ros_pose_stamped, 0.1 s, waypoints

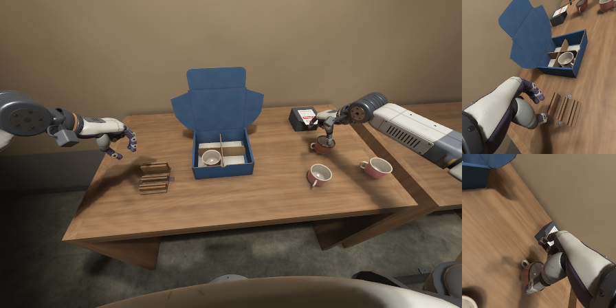R 606 -427 897, 3 -12 -99, 97 24 0, 65, tips 11 -8 124, 21 99 125, 6 45 63, -11 43 56, -22 42 51. L 500 280 991, 0 0 -100, -76 64 0, 26, tips 15 -26 125, 24 -67 125, 6 -67 126, -10 -40 66, -22 -39 60. Base. Camera 127 -8 1377, 65 -7 -76, -10 -99 0
right_pose: {position: {x: 0.6060, y: -0.4267, z: 0.8969}, orientation: {x: 0.617, y: 0.784, z: -0.038, w: 0.047}}
right_gripper: {position: 0.0649}
right_thumb: {thumb_x: 0.0108, thumb_y: -0.0081, thumb_z: 0.1239}
right_index: {index_x: 0.0207, index_y: 0.0989, index_z: 0.1255}
right_middle: {middle_x: 0.0064, middle_y: 0.0448, middle_z: 0.0629}
right_ring: {ring_x: -0.0106, ring_y: 0.0427, ring_z: 0.0557}
right_little: {little_x: -0.0221, little_y: 0.0420, little_z: 0.0511}
left_pose: {position: {x: 0.4996, y: 0.2796, z: 0.9914}, orientation: {x: -0.421, y: 0.907, z: 0.001, w: 0.000}}
left_gripper: {position: 0.0260}
left_thumb: {thumb_x: 0.0152, thumb_y: -0.0261, thumb_z: 0.1247}
left_index: {index_x: 0.0237, index_y: -0.0670, index_z: 0.1253}
left_middle: {middle_x: 0.0060, middle_y: -0.0672, middle_z: 0.1257}
left_ring: {ring_x: -0.0099, ring_y: -0.0403, ring_z: 0.0661}
left_little: {little_x: -0.0216, little_y: -0.0389, little_z: 0.0598}
base: {forward: 0.0000, left: 0.0000, turn_left: 0.000}

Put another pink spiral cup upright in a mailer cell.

right_pose: {position: {x: 0.6101, y: -0.4839, z: 0.8807}, orientation: {x: 0.633, y: 0.773, z: -0.033, w: 0.039}}
right_gripper: {position: 0.0651}
right_thumb: {thumb_x: 0.0115, thumb_y: -0.0068, thumb_z: 0.1242}
right_index: {index_x: 0.0206, index_y: 0.0987, index_z: 0.1255}
right_middle: {middle_x: 0.0064, middle_y: 0.0448, middle_z: 0.0630}
right_ring: {ring_x: -0.0108, ring_y: 0.0429, ring_z: 0.0553}
right_little: {little_x: -0.0217, little_y: 0.0421, little_z: 0.0512}
left_pose: {position: {x: 0.4998, y: 0.2790, z: 0.9912}, orientation: {x: -0.424, y: 0.906, z: 0.001, w: 0.001}}
left_thumb: {thumb_x: 0.0154, thumb_y: -0.0263, thumb_z: 0.1247}
left_index: {index_x: 0.0240, index_y: -0.0666, index_z: 0.1248}
left_ring: {ring_x: -0.0099, ring_y: -0.0403, ring_z: 0.0659}
left_little: {little_x: -0.0214, little_y: -0.0389, little_z: 0.0598}
